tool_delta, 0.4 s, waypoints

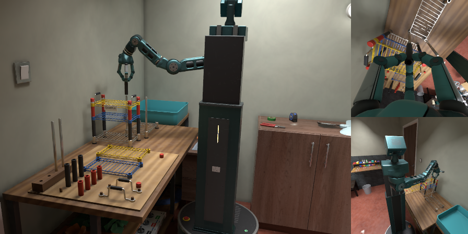R -298 234 1855, -1 100 0, 94 0 -34, 15, tips 0 -16 152, 13 8 152, -13 8 152. Base. Camera 603, 0 24 97, 100 -2 0

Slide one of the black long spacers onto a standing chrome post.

R505496510501500500486t499511495i490493494m512488492
